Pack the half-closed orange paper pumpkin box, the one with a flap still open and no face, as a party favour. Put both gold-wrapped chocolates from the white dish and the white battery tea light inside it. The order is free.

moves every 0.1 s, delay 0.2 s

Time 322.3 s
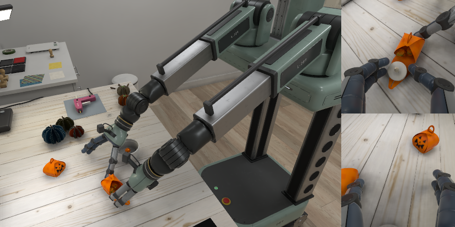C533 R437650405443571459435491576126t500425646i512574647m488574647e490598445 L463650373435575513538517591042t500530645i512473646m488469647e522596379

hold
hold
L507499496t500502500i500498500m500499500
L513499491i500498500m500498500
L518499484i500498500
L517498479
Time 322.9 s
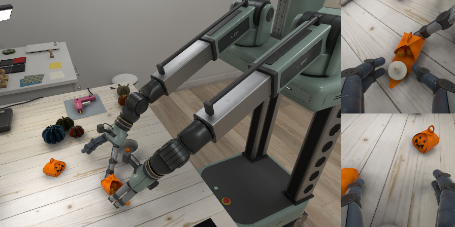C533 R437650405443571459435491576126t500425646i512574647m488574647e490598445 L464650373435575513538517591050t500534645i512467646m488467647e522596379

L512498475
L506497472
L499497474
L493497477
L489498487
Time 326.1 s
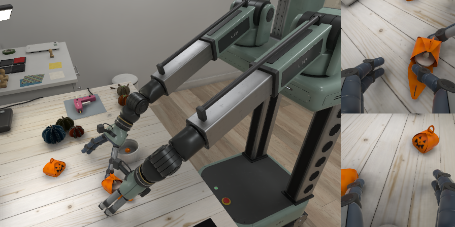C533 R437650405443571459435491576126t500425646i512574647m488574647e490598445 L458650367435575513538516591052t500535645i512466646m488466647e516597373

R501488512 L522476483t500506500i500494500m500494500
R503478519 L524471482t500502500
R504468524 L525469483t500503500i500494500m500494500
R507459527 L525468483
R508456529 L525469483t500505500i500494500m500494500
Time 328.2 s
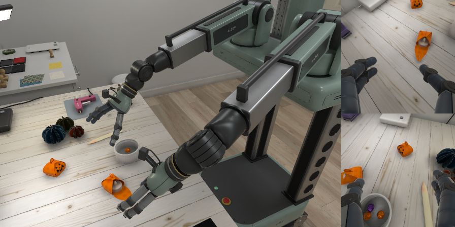C533 R441627421443571459435491576126t500425646i512574647m488574647e496578461 L478627352435575513538517591082t500550646i512451647m488451647e534577361

done
